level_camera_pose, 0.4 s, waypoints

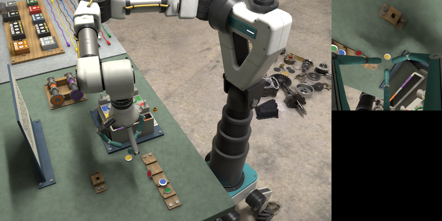R -116 743 620, 0 100 0, -43 0 90, 30, tips 0 -22 167, 18 11 167, -18 10 167. Camera 777, 0 68 74, 100 0 0
R471686405500600500457500590030t500500500i500500500m500500500

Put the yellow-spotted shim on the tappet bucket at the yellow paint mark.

R471700405500600500457500591030
